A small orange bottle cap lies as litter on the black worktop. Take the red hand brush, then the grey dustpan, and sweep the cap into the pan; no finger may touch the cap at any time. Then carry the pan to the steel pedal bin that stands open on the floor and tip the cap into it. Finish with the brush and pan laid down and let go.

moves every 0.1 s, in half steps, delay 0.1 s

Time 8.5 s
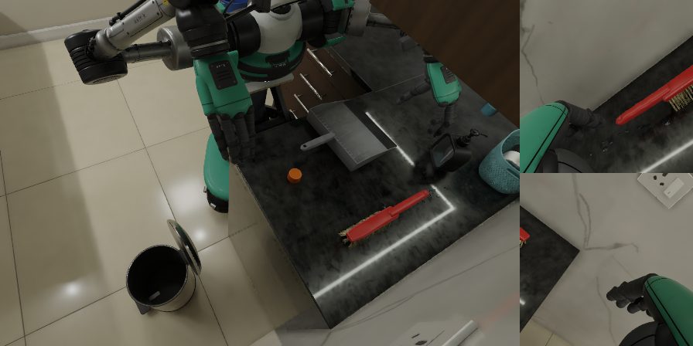C559 R498598332500600500549500413096t515488623i521606624m504606625r487607622l472604602e422602376 L609618369499600500450499587096t515512623i521394624m504394625r487393622l472396602e636608456

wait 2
Li501500500r500511501l500502501
Li502500500m501500500r500542494l502524507
Li502500500m502500500r502563467l506554496
Lr503550448l507561468
Lr502523457l505538455
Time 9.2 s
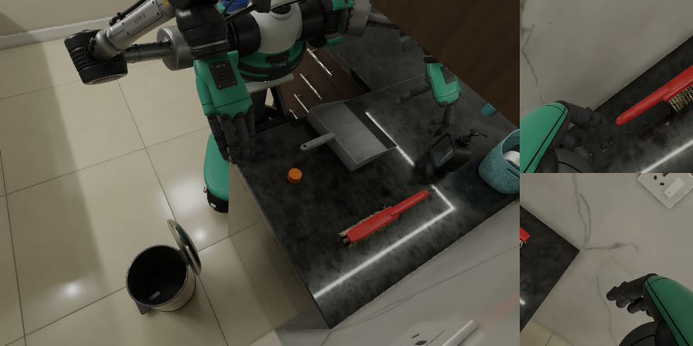C559 R498598332500600500549500413096t515488623i521606624m504606625r487607622l472604602e422602376 L609618369499600500450499587096t515512623i523395624m505394625r488438613l474424609e636608456

Ll501510466
Ll500499484
Lr500500498
Lr500499496l501500497
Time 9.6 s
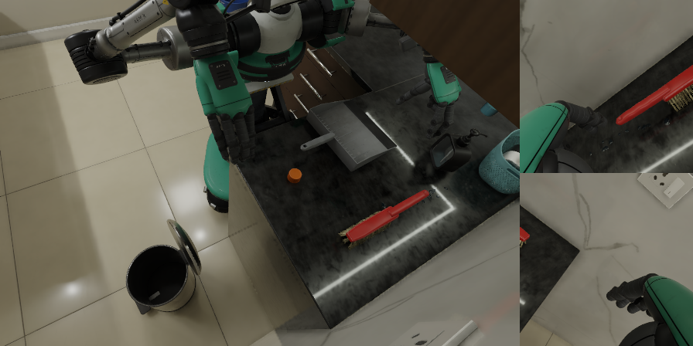C559 R498598332500600500549500413096t515488623i521606624m504606625r487607622l472604602e422602376 L609618369499600500450499587096t515512623i523394624m506394625r490461570l478461563e636608456

Ri501500500r500489501l500498501
Ri502500500m501500500r500458494l502476507 Lr500500498l500500499
Ri502500500m502500500r502437467l506446496 Lr500500499
Rm502500500r503450448l507439468
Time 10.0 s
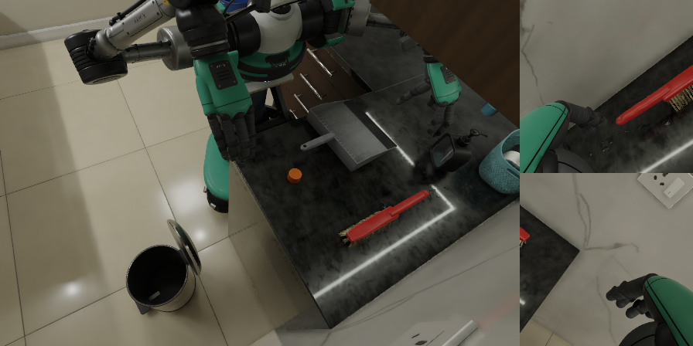C559 R498598332500600500549500413096t515488623i522605624m504606625r487590622l472597606e422602376 L609618369499600500450499587096t515512623i523394624m506394625r490460567l479461560e636608456

Rl505462455
Rl501489465
Rl500500486
Ri500498501r500500495l500501494 Li501502501
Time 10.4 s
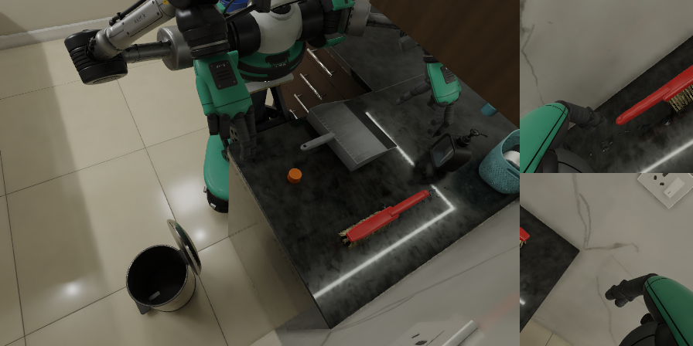C559 R498598332500600500549500413096t515488623i523606624m506606625r490540571l479538566e422602376 L609618369499600500450499587096t515512623i523394624m506394625r490460566l478461560e636608456

R510506508501500499500t500506501i500491501m500494500 L499504493t500494501i501509501m500506500
R525518518502500496500t500511501i500486501m500488500 L495510480t500489501i500514501m500512500
R540530529503498494500t500511501i501488500m500488500 L493520466t500489501i500512500m500512500
R553540538505498493500t500512500i501490500m500488500 L492526456t500488500i500510500m500512500
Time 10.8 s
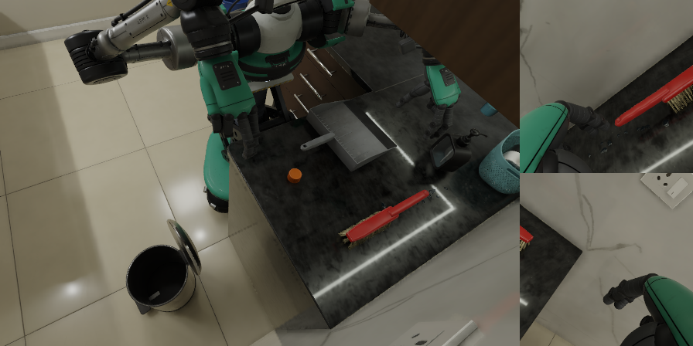C559 R499599333501600500549500413095t515491624i523599626m506603625r490540567l478539560e422603376 L609619368499600501450499587094t515509624i524401626m506397625r490460566l478461560e636609455

R563546545506498492500t500513500i500489500m500488500 L490530447t500489500i500504500m500510500
R568550549506498489500t500512500i500495500m500489500 L489532443t500495500i500504500m500505500
R570552550506498489500t500506500i500496500m500495500 L489532440t500498500i500500499m501500500
R568554551506498489500t500501500i500499500m500499500e512494492 L487534441t500493500i500504500m500503500r500500499l501500499
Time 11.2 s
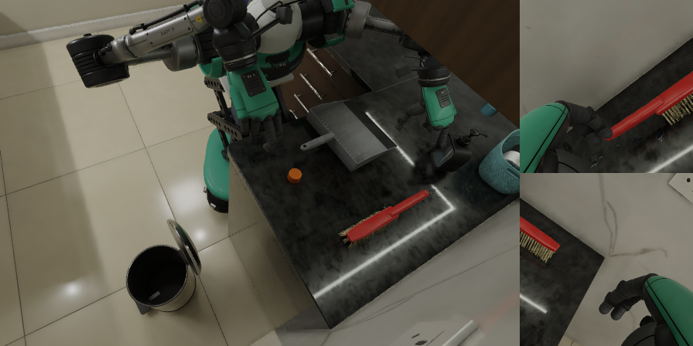C559 R513610343507600504550500414060t515509624i524583626m506585625r490540566l478539560e423604375 L607626356499600501450499587066t515493624i524413626m506413625r490460566l478461560e632611447

R568552551506500489500t500506500i500495500m500497500r500501499l500500499 L487534441t500498500i500501500m500502500l501500500
R571552552506500489500t500501500i500499500m500498500 L489534440t500494500i500504500m500504500l500500499
R571554552508498490500t500506500i500497500m500496500r500500499 L489534440t500502500i500499500m501500500l500500501
R570552550506498489500t500498500i500501500m501500500r500500501 L489534440i500499500m500499500
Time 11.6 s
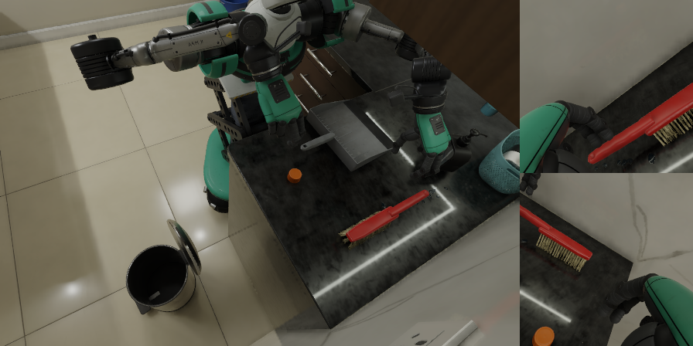C559 R529621355515599509551500414052t515514624i524580626m506581625r490540566l478539559e428602372 L604633343499600501451499587059t515490624i524416625m506415625r490460566l479461559e627613438

R570552550506498489500m500501500r500500501e541486476 L487534441499498499500m500499500e469504466
R571552552506498489500m500501500e548484475 L489532443
R568552551505498490500t500499500e554488473 L490526447
R567552550505498490500e559490473 L491526454497500500500
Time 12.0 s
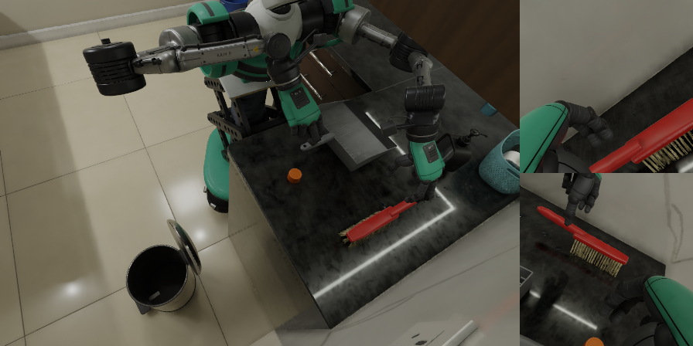C559 R545633366521597514552500415054t515513624i524581626m506581625r490540566l478539559e437599366 L602641330500600501450499586062t515491624i524415625m506414625r490460566l479461560e620614429

R564548544506498489500e559492476 L493522460
R559542541505498490500 L493520466
R549536536503498492500 L493514471
R541532530505500493500 L495514477
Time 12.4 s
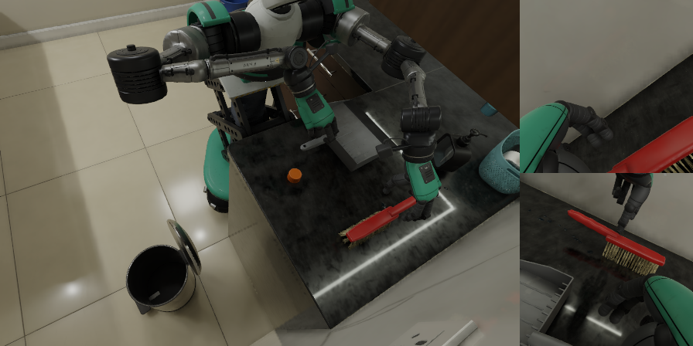C559 R559644376527595518554500416054t515512624i524581626m506581625r490540566l478539559e450597361 L600646321500600501450499587062t515491624i524415625m506414625r490460566l479461560e613615423

R534524523503500494500 L498508486
R527520518502500496500
R518512514
R507504507
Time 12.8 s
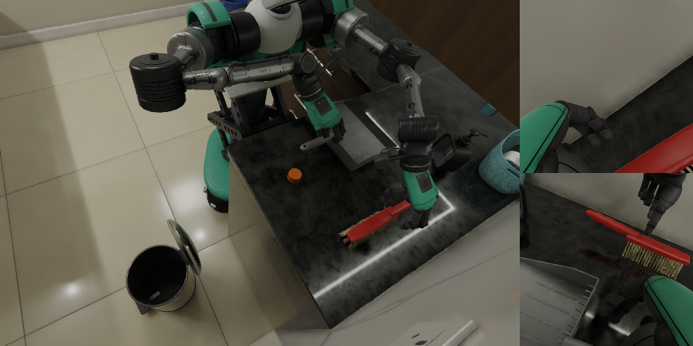C559 R567650382531593520554500416054t515512624i524581626m506581625r490540566l478539559e459598358 L600648318500600500450500587062t515491624i524415625m506414625r490460566l479461560e610616421

hold
hold
L496502498t500499500i500501500m500501500
L489518494
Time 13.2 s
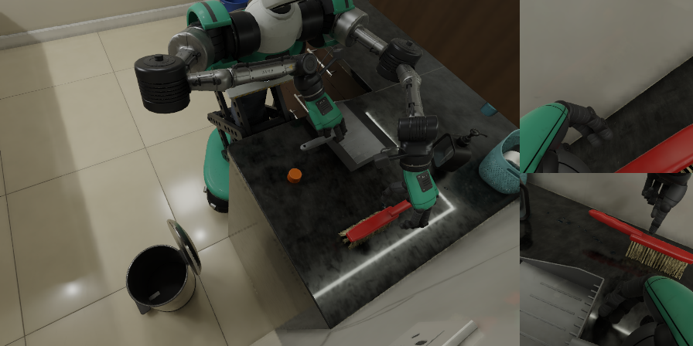C559 R567650383531593520554500416054t515512624i524581626m506581625r490540566l478539559e461598358 L600648318500600500450500586062t515491624i524415625m506414625r490460566l479461560e610616421

L481538491t500491500i500504500m500504500l500500499
L485548492t500498500i500502500m500502500
L490548495t500494500i500503500m500503500
L496540498t500501500i500501500r500500501
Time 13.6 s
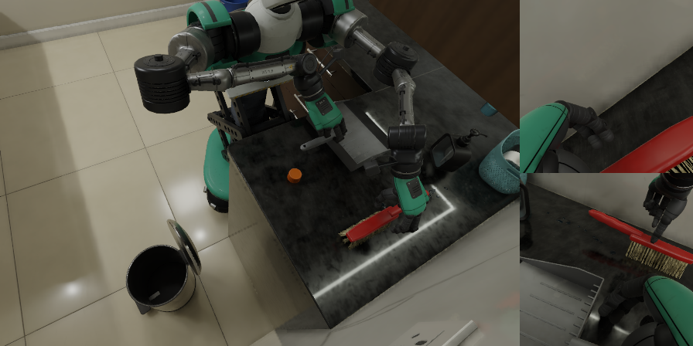C559 R567650383531593520554500416054t515512624i524581626m506581625r490540566l478539559e461599358 L597655316500600500450500586054t515486624i524418625m506417625r490460565l478461559e608619419

L497530500t500501500l501500500
L500514500
hold
hold
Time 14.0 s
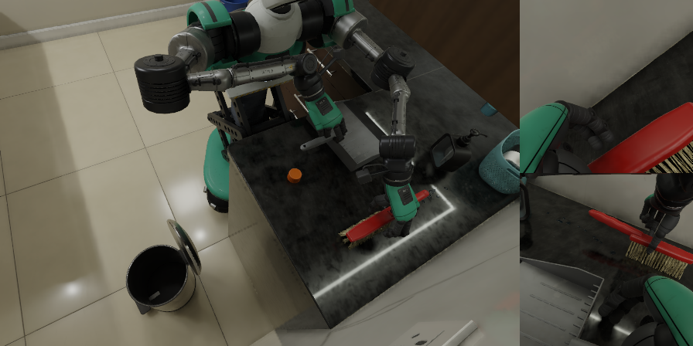C559 R567650383531593520554500416054t515512624i524581626m506581625r490540566l478539559e461598358 L596662316500600500450500586053t515487624i524419625m506419625r490460566l479461559e608622419

Lt500497500i500503500m500503500
Lt500495500i500505500m500505500
Li500505500m500505500
Lt500496500i500505500m500505500
Lt500496500i500505500m500505500
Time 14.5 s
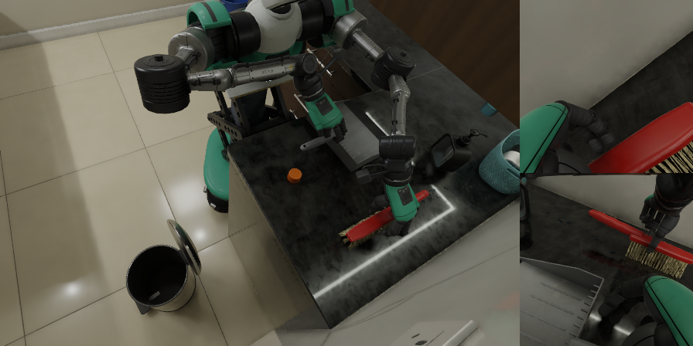C559 R567650383531593520554500416054t515512624i524581626m506581625r490540566l478539559e461598358 L596662316500600500450500587045t515483624i524423625m506423625r490460566l479461559e608622419

Lt500496500i500505500m500505500
Lt500496500i500505500m500505500
Lt500496500i500505500m500505500
Lt500495500i500505500m500505500
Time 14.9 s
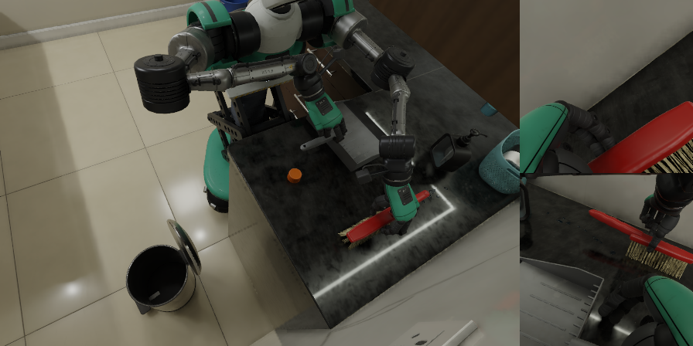C559 R567650383531593520554500416054t515512624i524581626m506581625r490540566l478539559e461598358 L596662316500600500450500587035t515479625i524430625m506430625r490460566l479461559e608622419

Lt500499500i500501500m500501500
Lt501488498i499504499m500505498r500499499l500500499
Lt502477494i499509497m500509496r500500497l500500498
Lt502470490i498513496m499513494l501500497
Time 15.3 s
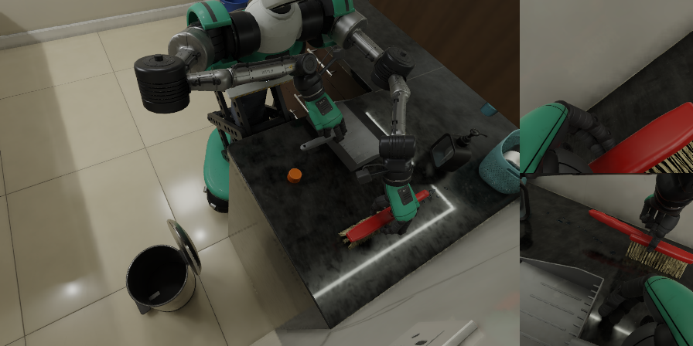C559 R567650383531593520554500416054t515512624i524581626m506581625r490540566l478539559e461598358 L596662316500600500450500587032t515478625i523431625m506431625r490460566l479461559e608622419

Lm499513495r500500497
Lt502471491i498515496m499515495r500500497l501499497
Li499515496r500500497
Lr500500497l500500498
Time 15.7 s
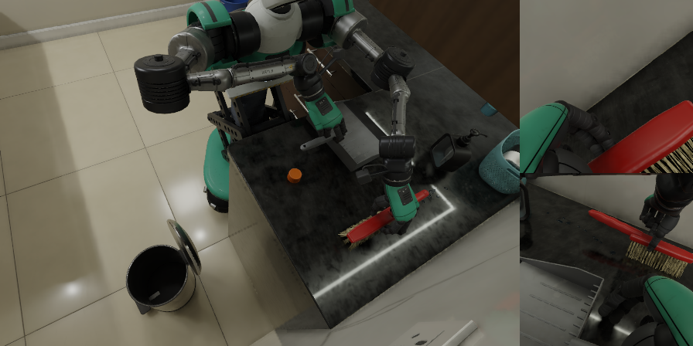C559 R567650383531593520554500416054t515512624i524581626m506581625r490540566l478539559e461598358 L596662316500600500450500587030t515477624i523432625m506432625r490460562l479460555e608622419

R501502501t500503500i500497500m500497500 L501496501500502500500r500500497l500500498
R503512503t500505500i500495500m500495500 L501476501500504500500
R505524506t500505500i500495500m500495500e509506495 L501456504500506500500
R505534506t500504500i500498500m500498500e512506495 L502446509500514500500r500499498l500499498
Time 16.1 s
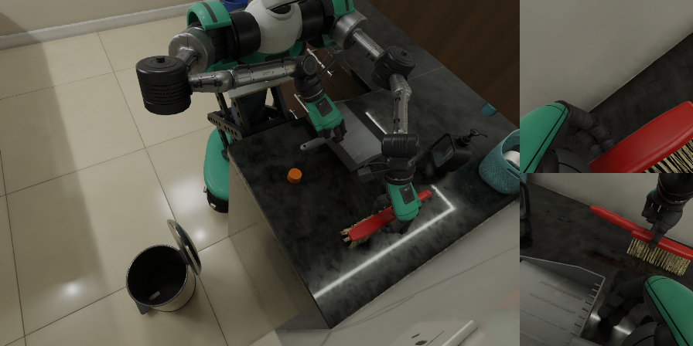C559 R568652383531593520554500416047t515516624i524577626m506578625r490540566l478539559e461599358 L596659316500600500452500587030t515477624i524432625m506432625r490460559l479460553e609622420

R505538506t501512498i499494499m500495498r500500498l501500499e513510494 L506450513500522500500
R503536506t500501500i500498500m500499500r499500500l501500500e510512493 L509458513500524500500
R500530503i500501500 L507466510500520500500r500499499l500499499
R500522500i500502500r500500501l500500501 L502472509500516500500
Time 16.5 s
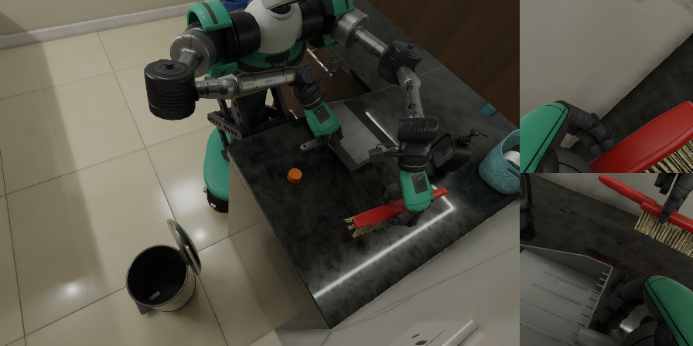C559 R569660384531593520554500416037t516522624i523573625m506574625r490540566l479539559e464601356 L598650318500600500465500594030t515477624i524432625m506432625r490459557l478459551e612618422

R500516500i500501500 L501480507500512500500
L503488506500508500500r499498499
R499502501 L503494503
hold
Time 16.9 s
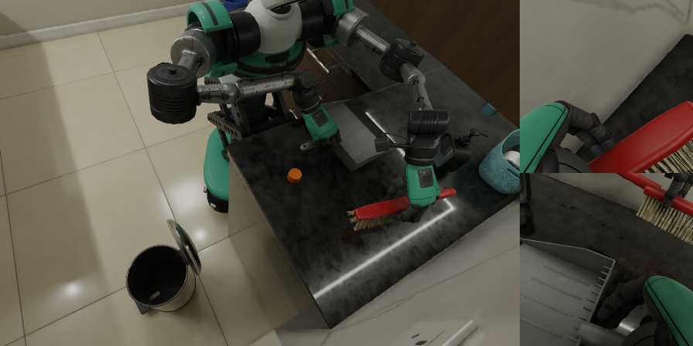C559 R569663384531593520554500416041t515519624i523575625m506575625r490540566l479539560e465603356 L598646319500600500473500596030t515477624i524432625m506432625r490458556l478458551e614617423

Rt500503500i500497500m500497500
Rt500505500i500495500m500495500
Rt500505500i500495500m500495500
Rt500505500i500495500m500495500
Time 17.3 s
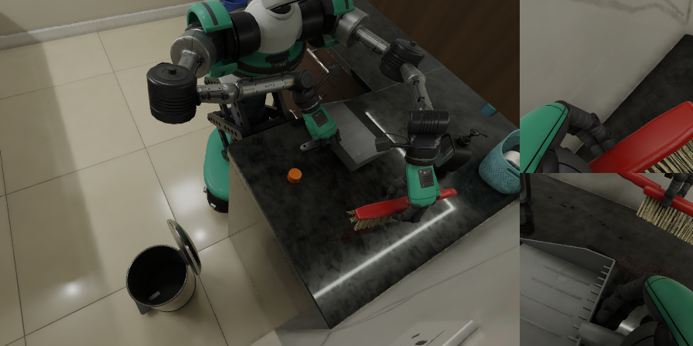C559 R569663384531593520554500416035t515522624i523571625m506571625r490540566l479539560e465603356 L598646319500600500473500596030t515477624i524432625m506432625r490457556l478458551e614617423

Rt500504500i500495500m500495500
Rt500504500i500495500m500495500
Rt500504500i500495500m500495500
Rt500504500i500495500m500495500
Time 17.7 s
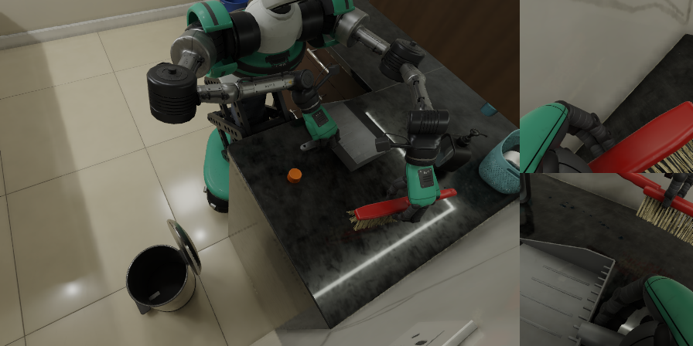C559 R569663384531593520554500416024t515527624i523566626m506566625r490540566l479539560e465603356 L598646319500600500473500596030t515477624i524432625m506432625r490457556l478458551e614617423

Rt500505500i500494500m500494500
Rt500501500i500499500m500499500
Rt501511497i499495498m500495498r500500498l500500499
Rt502522492i498490496m499491495r500500497l501500497
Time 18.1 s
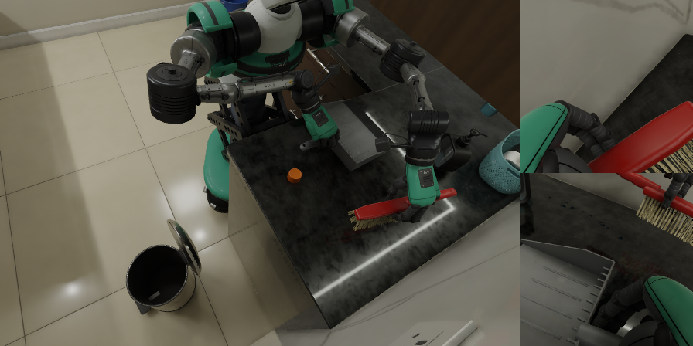C559 R569663384531593520554500416020t515528625i524563626m506563626r490540566l479539560e465603356 L598646319500600500473500596030t515477624i524432625m506432625r490457556l478458551e614617423

Rt503528489i498486495m499487494
Rm499487494r500500497l501501497
Rt503527489i498485495m500486494r500500497l501500497
Rr500500497l500500498
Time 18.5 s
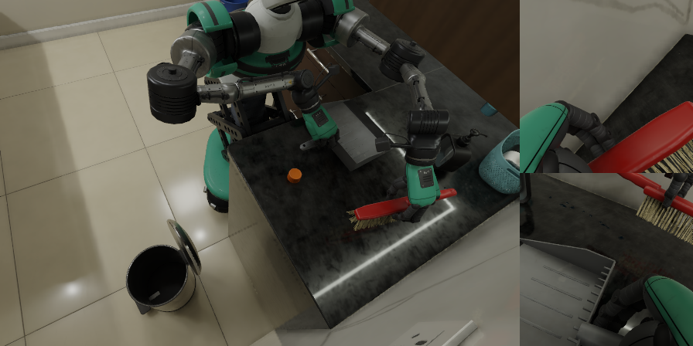C559 R569663384531593520554500416016t515531624i523562625m506562625r490540562l479539556e465603356 L598646319500600500473500596030t515477624i524432625m506432625r490457556l478458551e614617423

Rr500500497l500500498
hold
Rr500501497l500501498
hold
hold
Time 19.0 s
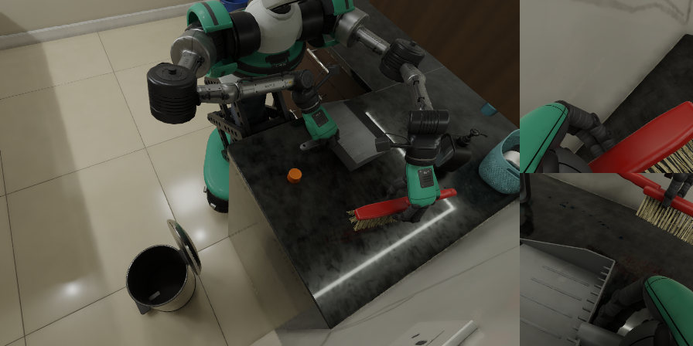C559 R569663384531593520554500416016t516531624i523562625m507562625r490541558l479540553e465603356 L598646319500600500473500596030t515477624i524432625m506432625r490457556l478458551e614617423

Rr499501498l500501499
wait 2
R490478492505498493500r500502499l500501499
R480458483509498486500
R463446471511498482500
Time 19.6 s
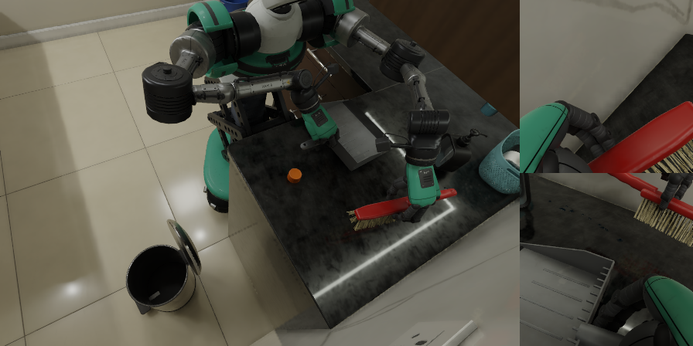C559 R568660383534591522555500416016t516531624i523562626m507562625r490543556l478542551e462603356 L599646319500600500473500596030t515477624i524432625m506432625r490457556l478458551e614617423

R452440459512498481500
R437456446509498486500e385526540
R428478436505498490500e389532550
R424494431e400538553
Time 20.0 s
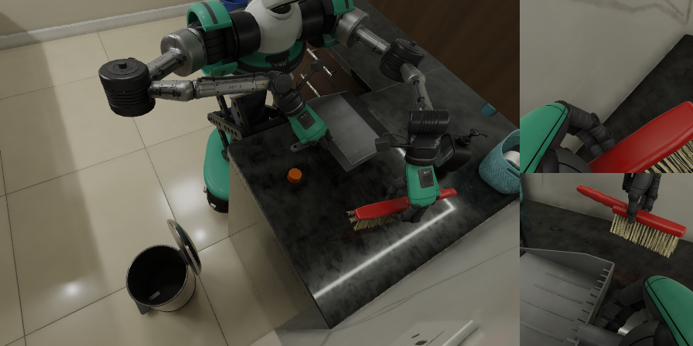C559 R557650373543586529556500417016t516531624i523562626m507562625r490543556l478542550e440607362 L598646319500600500473500596030t515477624i524432625m506432625r490457556l478458551e614617423

R423500430501498499500e417538554
R423502430e429536556
R424498431501498499500
R423500433
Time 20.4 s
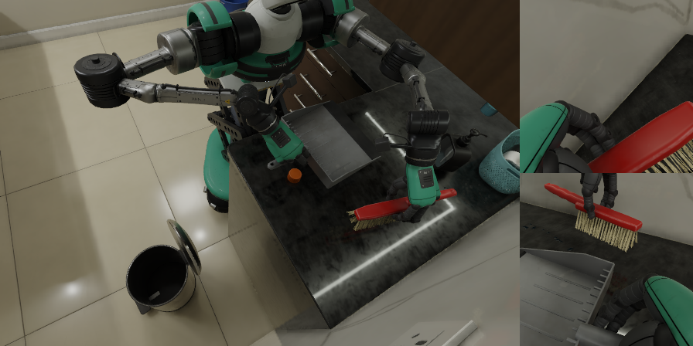C559 R540650357543585530557500418016t516531624i523562626m507562625r490543556l478542550e422615374 L598646319500600500473500596030t515477624i524432625m506432625r490457556l478458551e614617423

R423502433500498500500
R423500430 L501498501500504500500
R423500430501496499500 L506498503500508500500
R424500431 L510496508499516501500
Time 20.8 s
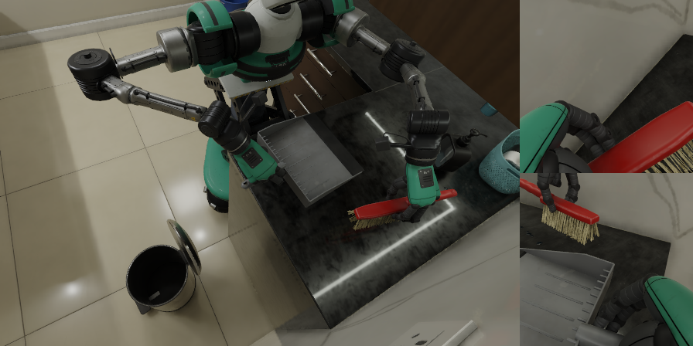C559 R524651342543585531558500418016t516531624i523562626m507562625r490543556l478542550e413620384 L599646319500600500475500597030t515477624i524432625m506432625r490457556l478458551e614617423

R424500431 L514496509497524500500e519502515
R424500431499498499500 L515496511497530500500e520504517
R423500433 L515496511499532501500e516510515
R421500431500498500500 L515498511499534501500e514510512
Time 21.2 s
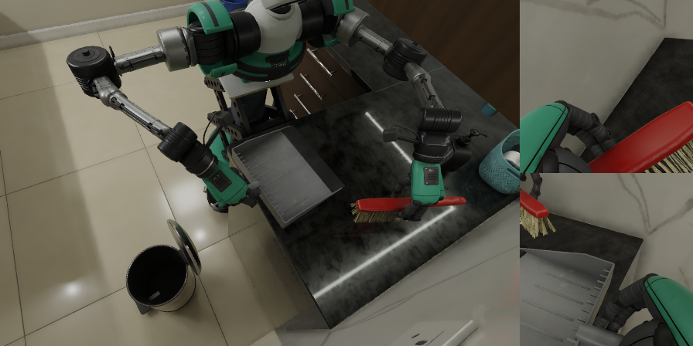C559 R507652327543585531559500420016t516531624i523562626m507562625r490543556l478542550e410622388 L601646321500600499493501600030t515477624i524432625m506432625r490457556l478458551e617618426

R424500431500498500500 L511496512499536501500
R432508437498498504500 L502498520499534501500
R443514449492498510500 L490498528499534501500
R466520471488498514500 L476500538497534500500
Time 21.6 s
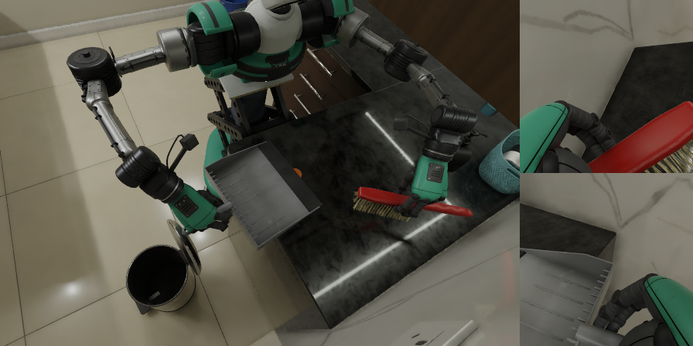C559 R491653312540586531561500421016t516531624i523562626m507562625r490543556l478542550e410622387 L602646324499600498519502598030t515477624i524432625m506432625r490457556l478458551e620621429

R488524490488500516500 L462500551497536500500
R499524499488500516500 L452502560499536501500
R500518503490500512500 L445506564500534500500e524516529
R500514503492500510500 L436512563500534500500e520516528
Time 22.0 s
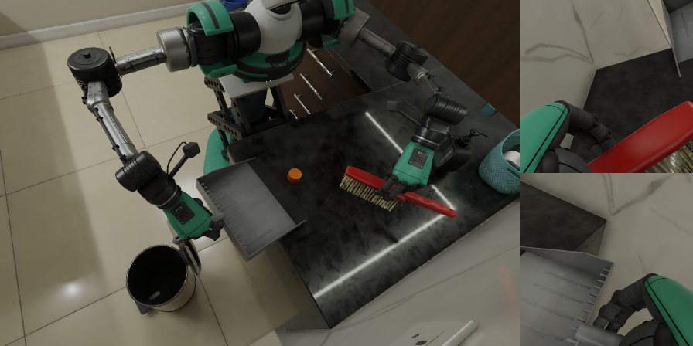C559 R488658309530592523561500421016t516531624i523562626m507562625r490543556l478542550e411622386 L595647333498600496542504591030t515477624i524432625m506432625r490457556l478458551e625625435

R499510501495500507500 L432514562500536503500e516520523
R500504500497500506500 L432516559500536503500
L434518558501534501500
R500498500500500500500 L440516549500530500500
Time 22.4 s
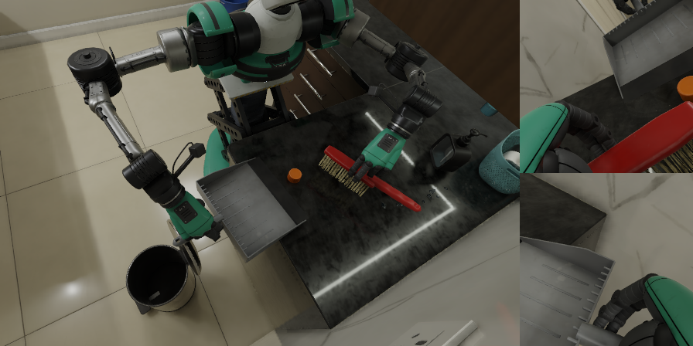C559 R488661309525595519561500421016t516531624i523562626m507562625r490543556l478542551e411622386 L579651348496600496566506575030t515477624i524432625m506432625r490457556l478458551e629630440

L450514540500526500500
L463512528501518501500
L477506516501512501500
L488502508
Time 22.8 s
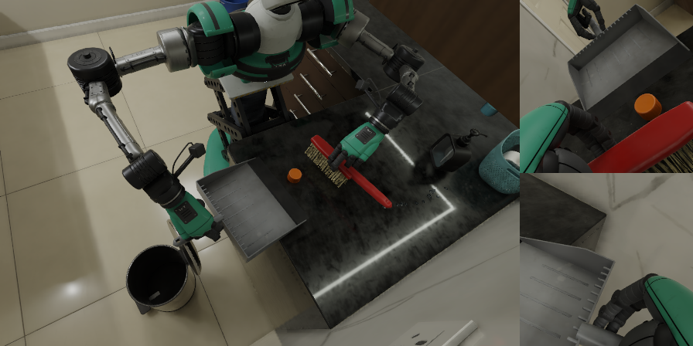C559 R488661309525595519561500421016t516531624i523562626m507562625r490543556l478542551e411622386 L570654356496600496578506563030t515477624i524432625m506432625r490457556l478458551e629633441

hold
hold
hold
L494508497
L488518490
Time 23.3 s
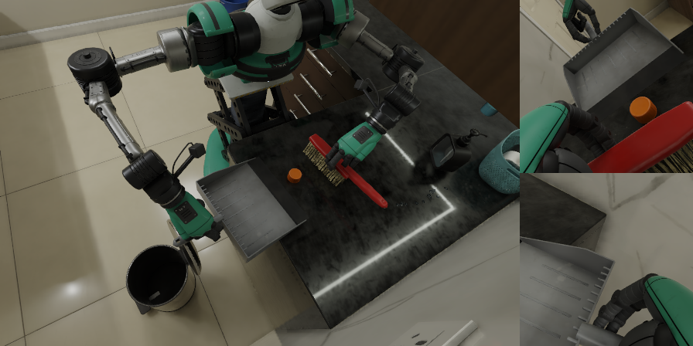C559 R488661309525595519561500421016t516531624i523562626m507562625r490543556l478542551e411622386 L569654356495600497579506561030t515477624i524432625m506432625r490457556l478458551e629634441

L478524482
L471526477499500499500
L462518473
L455506468
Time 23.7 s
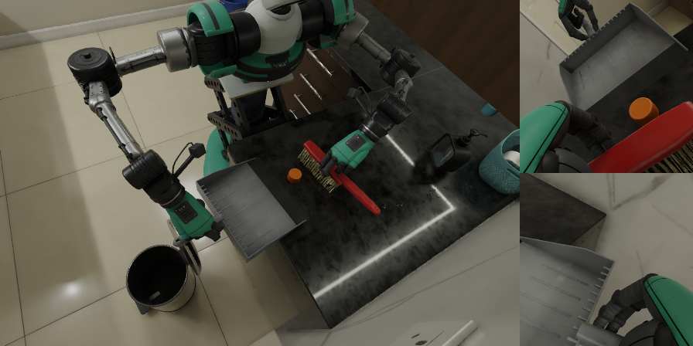C559 R488661309525595519561500421016t516531624i523562626m507562625r490543556l478542551e411622386 L565659352496600496579505561030t515477624i524432625m506432625r490457556l478458551e626636438

L452498465
L452498465
L455496465
L455494465
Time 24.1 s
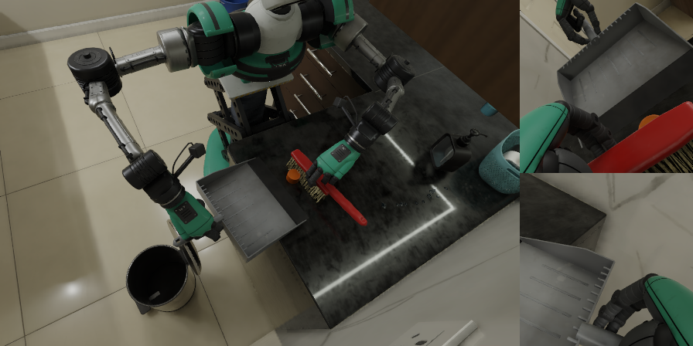C559 R488661309525595519561500421016t516531624i523562626m507562625r490543556l478542551e411622386 L555661345496600497579505561030t515477624i524432625m506432625r490457556l478458551e619635429

L452492465e462486467
L452492465e460484468
L453492467e458486468
L453494467t507471491i498513496m499516493e455488471
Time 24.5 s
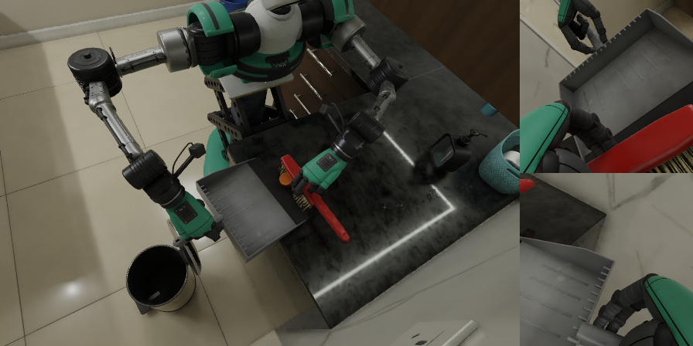C559 R488661309525595519561500421016t516531624i523562626m507562625r490543556l478542551e411622386 L545660337496600497579505561030t512477624i524433625m506431626r490457556l478458551e610633421

L456494470
L460496471
L467496476
L473494479e472484487
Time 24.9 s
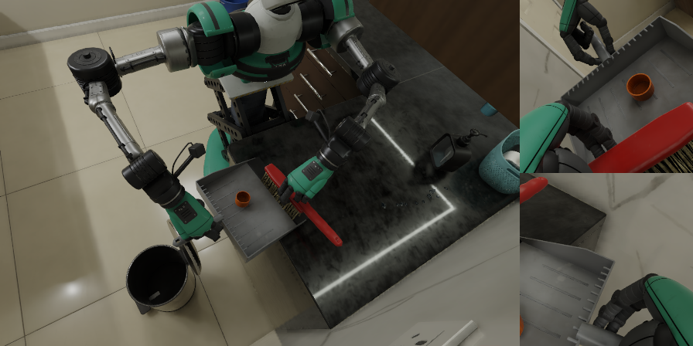C559 R488661309525595519561500421016t516531624i523562626m507562625r490543556l478542551e411622386 L536659330496600497579505561030t516477625i523432625m506432625r490457556l478458551e600630415

L477496483e478482490
L484494488e485482495
L499480501e504476502
L515462513e524466508
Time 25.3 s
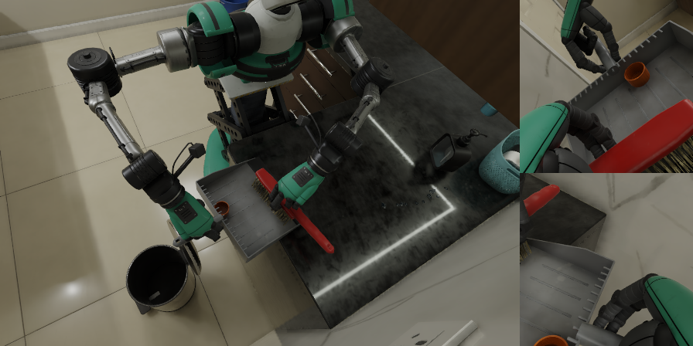C559 R488661309525595519561500421016t516531624i523562626m507562625r490543556l478542551e411622386 L530659326496600496579505561030t516477625i523432625m506432625r490457556l478458551e594627412

R500496503504500496500 L530454524e539470516
R499492501509500489500 L538450530e543478520
R497492500511500485500 L540456532e541484522
R497492500511500485500 L536462527
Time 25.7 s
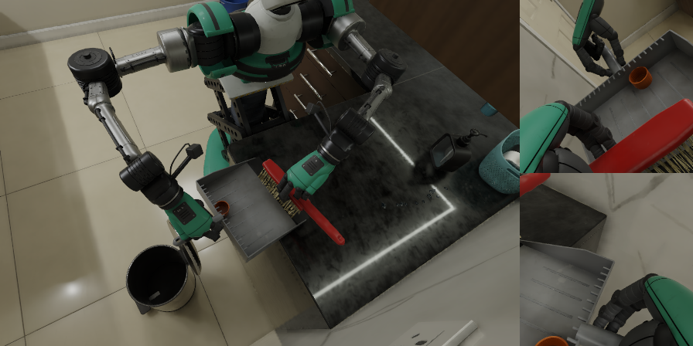C559 R488660309529593522561500421016t516531624i523562626m507562625r490543556l478542551e411623386 L536650330496600496579506561030t516477625i523432625m506432625r490457556l478458551e601621415

R497492500509500486500 L530470524t501470490
R499492499509500489500 L523476520
R500494500506500492500 L514484512
R500496500
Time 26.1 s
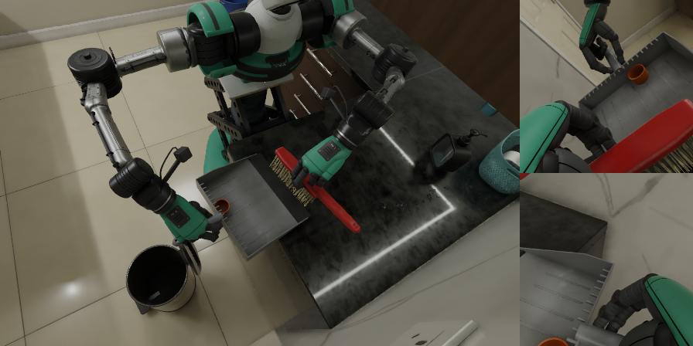C559 R488659309537588529561500421016t516531624i523562626m507562625r490543556l478542550e411622386 L542644335496600496579506561030t516477624i523432625m506432625r490457556l478458551e608619419

hold
hold
hold
R501496501501500499500
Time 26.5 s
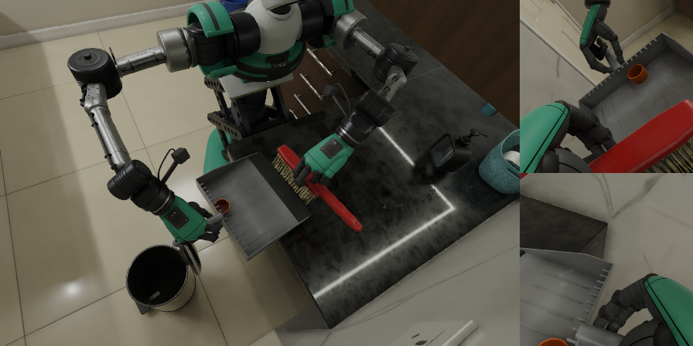C559 R488659308538588529561500421016t516531624i523562626m507562625r490543556l478542550e411622386 L543643336496600496579505561030t515477624i523432625m506432625r490457556l478458551e608619419

hold
L500496503
R499498501
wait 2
Lm500514495
R488496505500504497500
